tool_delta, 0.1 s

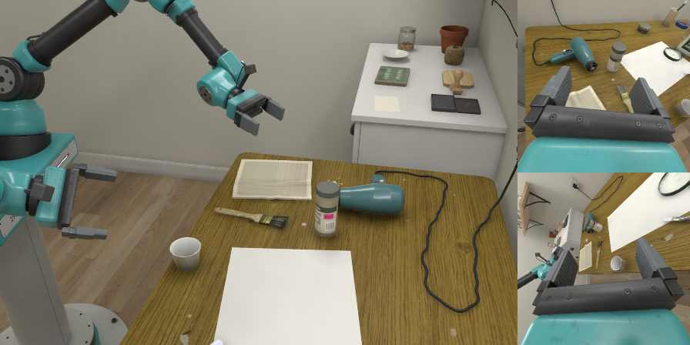R -281 481 723, 93 31 19, -6 64 -76, 94. L 7 540 1191, 74 26 -61, -64 4 -76, 94. Camera 758, -1 51 86, 100 3 0

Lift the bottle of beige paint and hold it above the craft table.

R500500500 L499518547503500498500
